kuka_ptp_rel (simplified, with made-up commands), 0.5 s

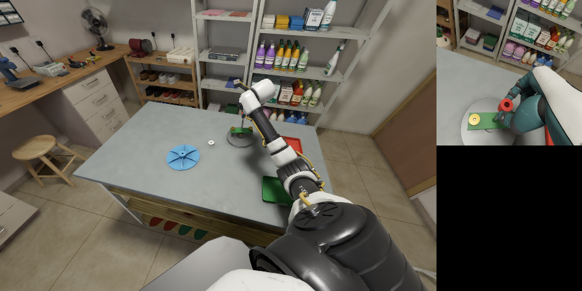R joints 29 42 93 20 -85 58, 543 -517 1008, 24 16 -96, 57 -82 0, 7, tips 16 30 124, 16 61 125, 6 45 63, -10 43 56, -22 42 51. Torso joints 358. Base. Head -33 45. Camera 74 -50 1460, 57 -38 -73, -54 -84 1

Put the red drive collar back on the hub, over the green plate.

PTP_REL {A1 -2.21, A2 -0.83, A3 -1.00, A4 -0.95, A5 2.97, A6 0.45}
GRIP(0.0)
